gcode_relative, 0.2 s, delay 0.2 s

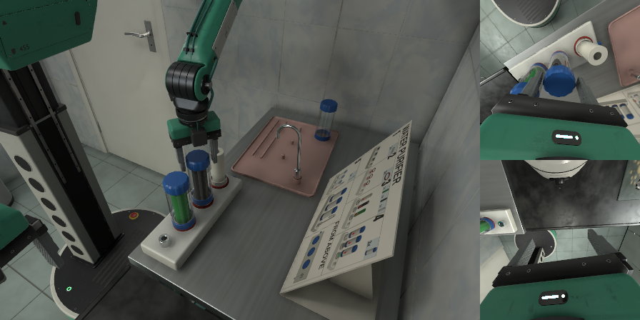R 465 -433 1065, 0 0 -100, 0 -100 0, 110. L 493 -15 981, 0 0 -100, 71 71 0, 70. Base. Camera 798 -483 1429, -30 72 -63, 93 38 -1

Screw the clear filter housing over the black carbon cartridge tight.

T2 G91 G1 X-0.2 Y0.6 Z-0.1 A0.0 B0.1 C23.7 S69.8
